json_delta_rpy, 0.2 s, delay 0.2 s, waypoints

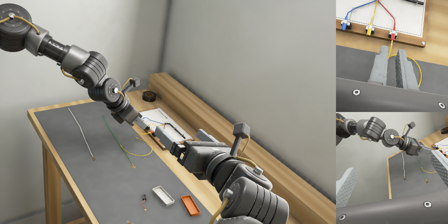R 603 -233 294, 17 98 -7, 95 -18 -27, 110. L 769 99 74, 68 -10 -73, -14 -99 0, 13. Camera 100 -673 738, 61 60 -51, 75 -65 14

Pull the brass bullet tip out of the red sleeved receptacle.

{"right": {"position": {"x": -0.2, "y": 0.2, "z": 0.3}}, "left": {"position": {"x": 8.8, "y": -0.9, "z": -4.2}, "rotation": {"roll": -0.6, "pitch": 0.5, "yaw": 0.3}}}
